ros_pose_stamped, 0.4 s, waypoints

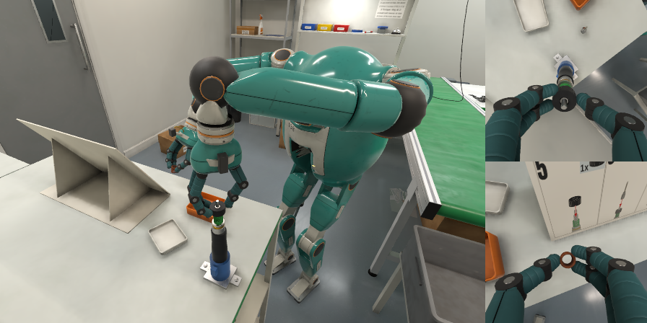R 558 -197 89, 55 5 -84, 23 -97 9, 13, tips 0 -16 146, 12 15 147, -12 14 146. L 604 195 232, 1 0 -100, -97 23 -1, 25, tips 0 21 145, 12 -18 147, -12 -23 147. Base. Camera 772 503 551, -50 -68 -53, -82 58 2
right_pose: {position: {x: 0.5577, y: -0.1968, z: 0.0885}, orientation: {x: 0.950, y: 0.122, z: 0.286, w: 0.011}}
right_gripper: {position: 0.0126}
right_thumb: {thumb_x: 0.0000, thumb_y: -0.0155, thumb_z: 0.1456}
right_index: {index_x: 0.0115, index_y: 0.0145, index_z: 0.1470}
right_middle: {middle_x: -0.0115, middle_y: 0.0138, middle_z: 0.1465}
left_pose: {position: {x: 0.6042, y: 0.1950, z: 0.2318}, orientation: {x: -0.619, y: 0.785, z: -0.004, w: 0.002}}
left_gripper: {position: 0.0247}
left_thumb: {thumb_x: 0.0000, thumb_y: 0.0214, thumb_z: 0.1450}
left_index: {index_x: 0.0115, index_y: -0.0180, index_z: 0.1467}
left_middle: {middle_x: -0.0115, middle_y: -0.0228, middle_z: 0.1468}
base: {forward: 0.0000, left: 0.0000, turn_left: 0.000}

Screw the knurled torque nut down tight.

right_pose: {position: {x: 0.5577, y: -0.1965, z: 0.0888}, orientation: {x: 0.950, y: 0.122, z: 0.286, w: 0.011}}
right_gripper: {position: 0.0000}
right_thumb: {thumb_x: 0.0000, thumb_y: -0.0115, thumb_z: 0.1449}
right_index: {index_x: 0.0115, index_y: 0.0124, index_z: 0.1466}
right_middle: {middle_x: -0.0115, middle_y: 0.0105, middle_z: 0.1454}
left_pose: {position: {x: 0.6045, y: 0.1965, z: 0.2317}, orientation: {x: -0.880, y: 0.475, z: -0.003, w: 0.003}}
left_gripper: {position: 0.0353}
left_thumb: {thumb_x: 0.0000, thumb_y: 0.0256, thumb_z: 0.1451}
left_index: {index_x: 0.0115, index_y: -0.0283, index_z: 0.1459}
left_middle: {middle_x: -0.0115, middle_y: -0.0255, middle_z: 0.1467}
base: {forward: -0.0001, left: 0.0001, turn_left: 0.000}
